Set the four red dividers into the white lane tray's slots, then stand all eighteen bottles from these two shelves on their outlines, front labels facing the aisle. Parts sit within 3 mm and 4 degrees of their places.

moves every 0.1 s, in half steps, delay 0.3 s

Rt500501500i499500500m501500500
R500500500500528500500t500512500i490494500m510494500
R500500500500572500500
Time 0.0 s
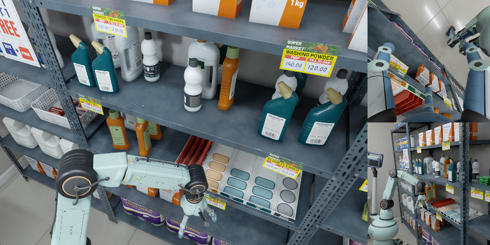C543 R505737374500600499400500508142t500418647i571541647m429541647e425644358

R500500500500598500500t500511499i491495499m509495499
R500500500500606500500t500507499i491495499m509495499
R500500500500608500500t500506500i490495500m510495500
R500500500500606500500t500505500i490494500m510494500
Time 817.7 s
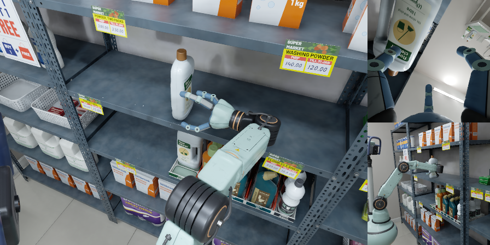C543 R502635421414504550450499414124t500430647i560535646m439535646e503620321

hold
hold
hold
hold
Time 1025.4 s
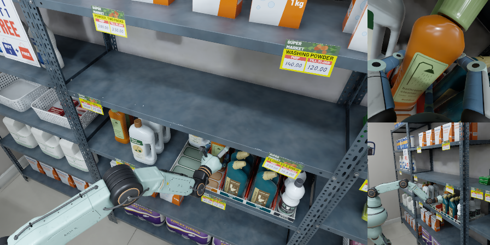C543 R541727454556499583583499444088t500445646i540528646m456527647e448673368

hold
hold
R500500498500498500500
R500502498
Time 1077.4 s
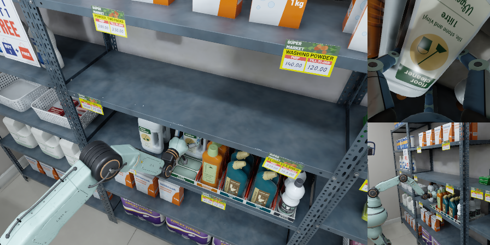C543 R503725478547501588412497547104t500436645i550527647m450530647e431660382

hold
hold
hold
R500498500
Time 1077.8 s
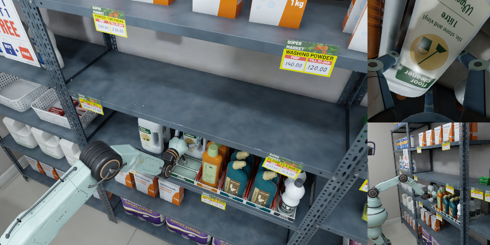C543 R502725478547501588412497547104t500436645i550527647m450530647e431661382

R502500500500498498500
hold
R500498498
hold
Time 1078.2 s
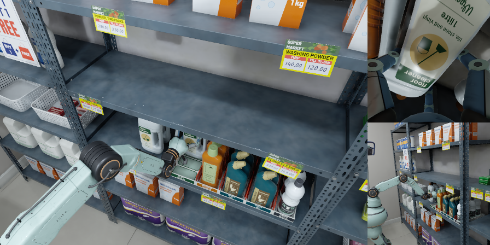C543 R503726478547501588412497547104t500436645i550527647m450530647e431661382

R498498498
hold
hold
hold
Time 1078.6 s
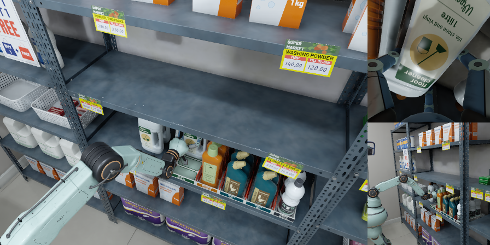C543 R503727478547501588412497547104t500436645i550527647m450530647e432662382

hold
hold
R500498500t500514500i499500500m499495500
R500500500
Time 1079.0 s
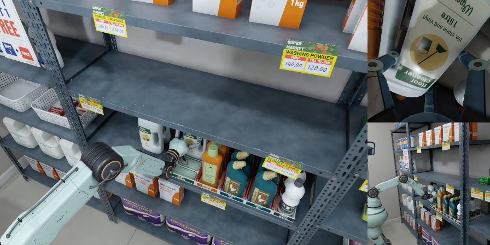C543 R503727478547501588412497547104t500436645i550527647m449530647e432662382

hold
R498502500500500498500t500513500i498496500
hold
Rt500507500m500495500
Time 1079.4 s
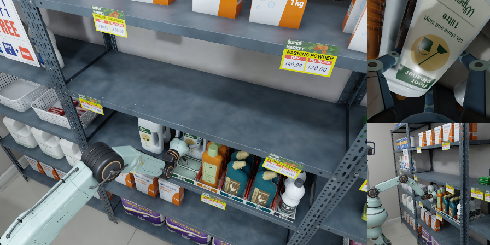C543 R503727478547500588412497547105t500437645i550530647m449532647e432662382

hold
hold
hold
hold
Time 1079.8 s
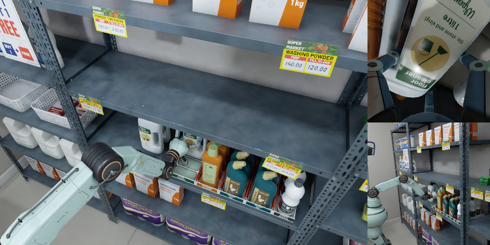C543 R503727478547500588412498547105t500437645i549531647m449532647e432663382

Rt500505500i499497500m500497500
hold
hold
hold
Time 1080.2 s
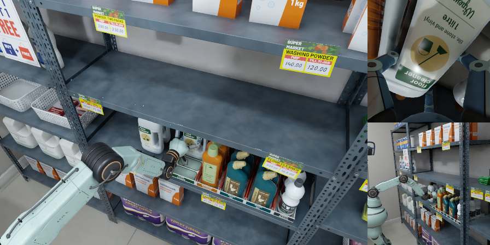C543 R503727478547500588412498547105t500436645i549531647m448531647e432663382

Rt500501500i502501500m498501500
Rt500501500
Rt500501500m498501500
Rt500501500i503501500m498501500
Rm498501500
R500504500500500502500m498501500
Ri502501500m498501500
Rt500501500i502501500
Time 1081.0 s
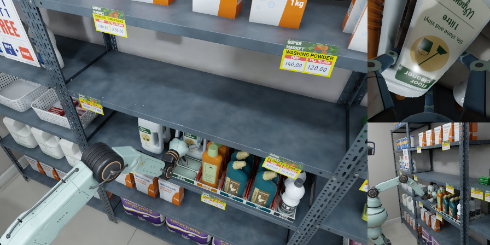C543 R503727478547500588412498547110t500434644i551532647m446533647e432663382

Ri502501500m498501500
Ri502501500
Ri502501500
Ri502501500
Ri502501500m499500500
Rt500501500
Rt500501500i502501500
Rt500500501m499501500
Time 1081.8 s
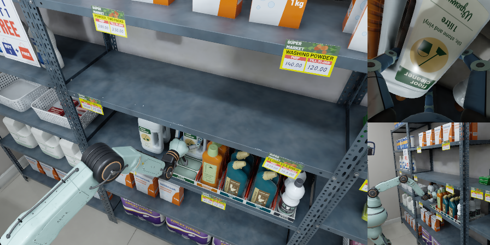C543 R503727478547500588412497547116t500434644i556535647m443535647e432663382

R500502502t500500501
Rt500501500i502501500
R500500500t500501500
hold
hold
R502500500
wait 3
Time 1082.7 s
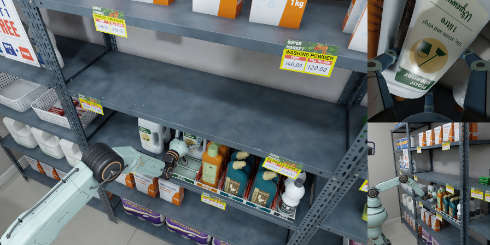C543 R503728478547500588412497547119t500434645i558536647m442535647e432663382

hold
R500500496
R499500494
R495500487
R492498481m499500500
R487498472
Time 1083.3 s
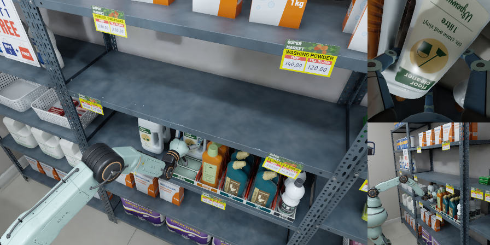C543 R503728478547500588412497547118t500434645i558536647m442535647e432663382

R482498462i501499500
R477500453m499499500
R473500449
R477500457
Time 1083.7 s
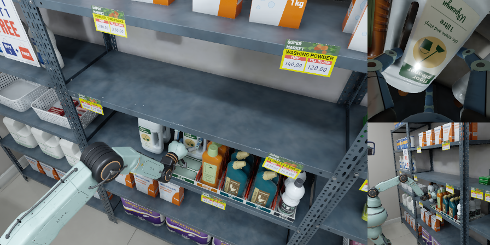C543 R501728474547501588412497547119t500435645i558536647m442535647e432660381

R481498468
R490500483
hold
Rm499500500
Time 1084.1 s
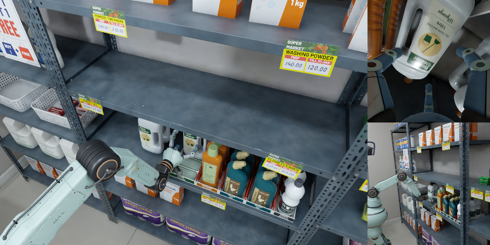C543 R496728463547501588412497547119t500435645i559535647m441534647e432654378

hold
hold
R509500513
R517500528
R521502543
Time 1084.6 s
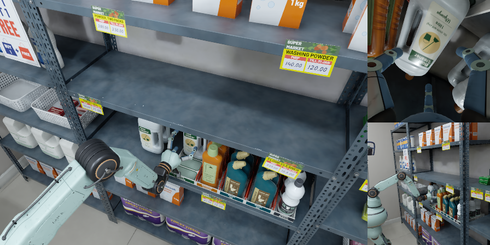C543 R494728461547500588412497547119t500435645i559535647m440534647e432653377

R525502549
R523500547
R518500540
R513500530
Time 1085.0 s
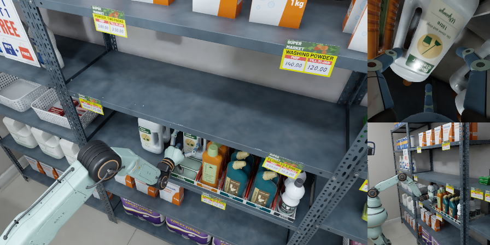C543 R498728467547500589412497547119t500435645i559535647m440534647e432656379

R510500521
R507498513
R503500508
R501500506
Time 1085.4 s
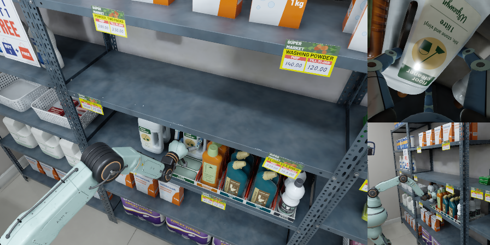C543 R502728476547500588412497547119t500435645i559535647m440534647e432662382

R502500504
hold
hold
hold
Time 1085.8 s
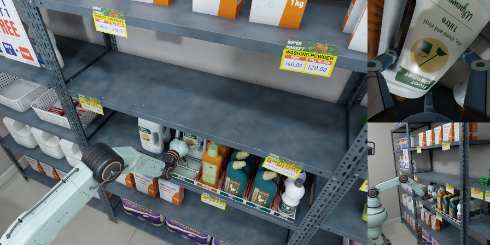C543 R503727478547500588412497547119t500434645i559535647m440534647e432663382

Ri494496501m507497501
hold
Rm506497501
Ri497498500m506495501
Ri497498500m506494501
Ri497498500
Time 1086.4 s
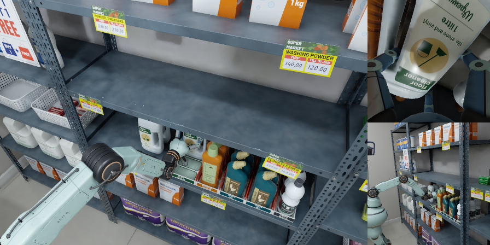C543 R503727478547500588412497547113t500434645i555532648m445533648e432663382

Ri497497500m503496500
Ri496496500
Rm502496500
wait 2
Rt500509501i497498500m504497500
Ri497497500
hold
Ri497495500m503495500
Ri496493500
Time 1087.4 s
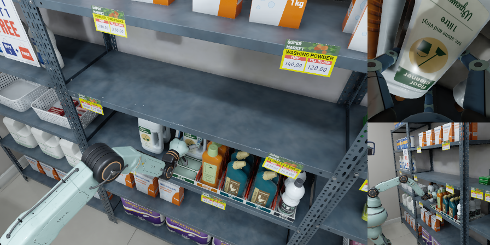C543 R503728478547500588412497547108t500435645i551531648m447532648e432663382

Ri496492500
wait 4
R502500502500498500500
hold
R500500504500496500500
hold
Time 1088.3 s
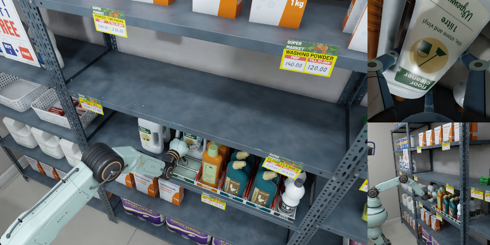C543 R503728478547501588412497547108t500436645i551530647m447532647e432663382

hold
hold
hold
hold
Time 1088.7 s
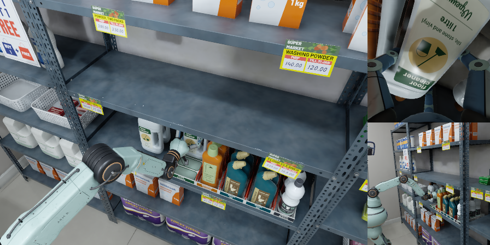C543 R503728479545501589411497545108t500435645i551529647m447531647e433663382

hold
hold
hold
R498500502
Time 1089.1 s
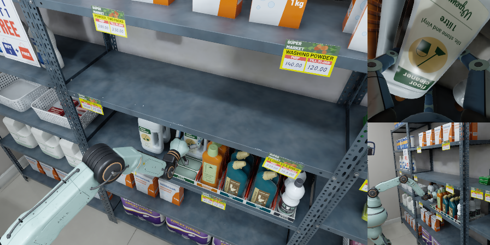C543 R503728479545501589411497545108t500434645i551529647m447531647e433664382

hold
R498500504i496499500
Ri495499500
Ri494499500m503497500
R498500502i494497500
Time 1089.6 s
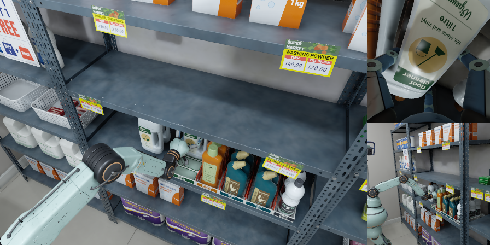C543 R503727479545501589411497545108t500434645i551529647m447531647e433664382

Ri495495500
Ri496494500
hold
hold
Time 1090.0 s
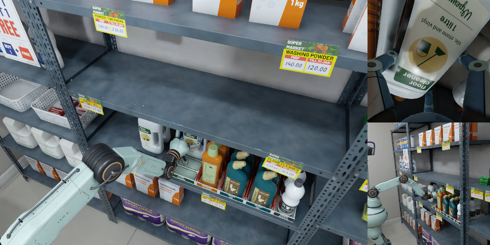C543 R503727479545501589411497545106t500434645i548530647m447531647e433664382

Rt500505501i500499500m502498500
hold
hold
hold
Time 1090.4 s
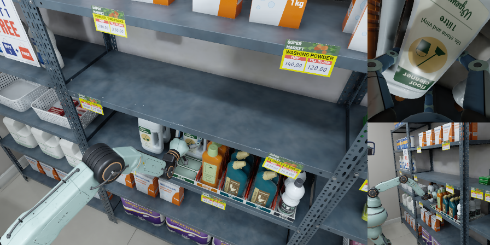C543 R503727479545501589411497545107t500434645i548530647m447531647e433664382

hold
Rt500500499i502501500m498501500
Rt500500499
Rt500501500i502501500
Rt500501501i502501500m498501500
Ri502501500m498501500
Ri502501500
Rt500501500i502501500m498501500
Ri502501500
Ri502501500
Ri502501500m498501500
Ri502501500
Rt500501500i502501500
Rt500501500i503500500m498501500
Rt500500501i503500500m498501500
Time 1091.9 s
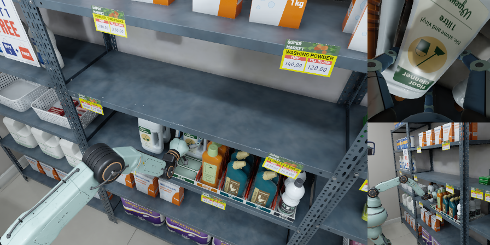C543 R503727479545501589411497545116t500432645i553533647m442534647e433664382

Rt500500501
Rt500501500i503501500m498501500
Rt500501500
hold
Ri502501500
Ri502501500
Rt500501500
Rt500501500i502501499
Rt500501500
Rt500499500
Rt500499500
Rt500501500
R502500498t500501500
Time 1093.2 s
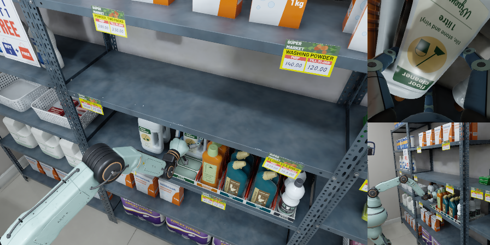C543 R503727479545501589411497545124t500431645i561535646m439536647e433664382

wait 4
R498500498
R499500494
R495500487
R492502481
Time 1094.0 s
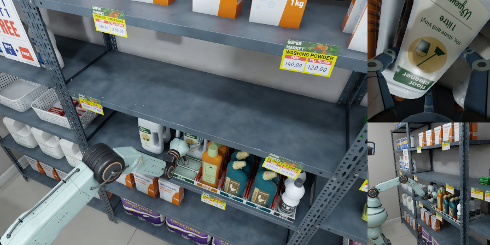C543 R503727479545501589411497545123t500432645i561535646m439536647e433664382

R487500472
R482500462
R477498453
R473500451
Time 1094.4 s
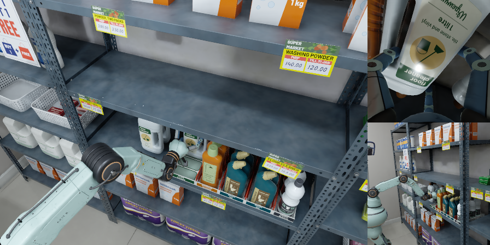C543 R502728476545501589411497545123t500432645i561535646m439536647e433662381

R477500457
R484500466
R490500481
hold
